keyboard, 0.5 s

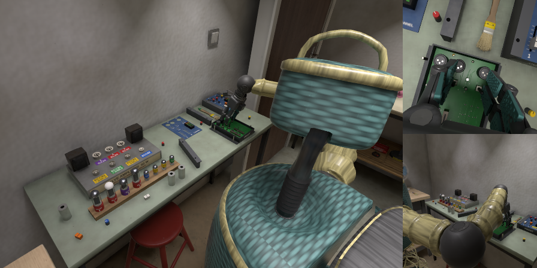R 179 677 1106, -24 94 23, 70 0 71, 53. Base. Camera 741, 3 59 81, 100 -5 0

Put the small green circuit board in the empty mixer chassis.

> f7 w1 x9
